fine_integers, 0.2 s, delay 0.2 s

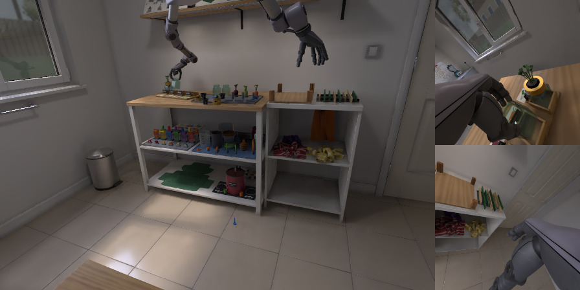R 354 -517 1130, 0 0 -100, 100 0 0, 96, tips 15 -12 123, 26 105 124, 5 106 125, -16 106 122, -40 102 103. L 93 690 1007, -14 7 -99, 98 -16 -15, 43, tips 15 -14 124, 23 -72 125, 5 -72 125, -12 -43 56, -28 -40 51. Base. Camera -526 -1335 1206, 40 83 -37, 89 -46 -6
35403,-51735,113045,-22205,-22219,-1,9600,1501,-1206,12306,2592,10543,12444,500,10634,12532,-1610,10619,12174,-3972,10202,10318,9302,69017,100668,-22868,-19348,1004,4340,1534,-1368,12436,2272,-7182,12508,500,-7235,12527,-1177,-4274,5564,-2773,-4005,5065,0,0,0

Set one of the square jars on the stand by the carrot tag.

35398,-51704,113032,-22204,-22217,3,9600,1499,-1201,12307,2592,10539,12445,500,10631,12533,-1610,10615,12175,-3972,10200,10320,9311,69046,100397,-22884,-19309,995,2851,1709,-3866,11951,2178,-5953,12223,500,-5922,12124,-1161,-4237,5598,-2741,-3971,5089,-19,-11,-4
